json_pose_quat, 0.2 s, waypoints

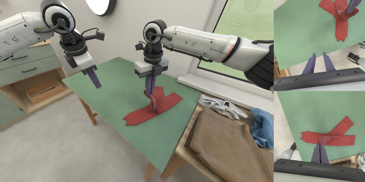R 509 -59 161, 0 -1 -100, 46 -89 1, 3. L 524 189 212, 26 -2 -97, -78 -59 -20, 32. Base. Head 0 41. Camera 154 0 484, 75 0 -66, 0 -100 0
{"right": {"position": [0.509, -0.059, 0.161], "rotation": [0.005, 0.972, 0.235, 0.001], "gripper": 0.003}, "left": {"position": [0.524, 0.189, 0.212], "rotation": [0.052, -0.882, 0.452, -0.121], "gripper": 0.032}, "base": [0.000, 0.000, 0.000], "head": [0.001, 0.720]}

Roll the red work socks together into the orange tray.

{"right": {"position": [0.491, -0.023, 0.118], "rotation": [0.000, 0.972, 0.233, 0.000], "gripper": 0.000}, "left": {"position": [0.524, 0.190, 0.212]}, "base": [-0.001, 0.000, 0.000]}
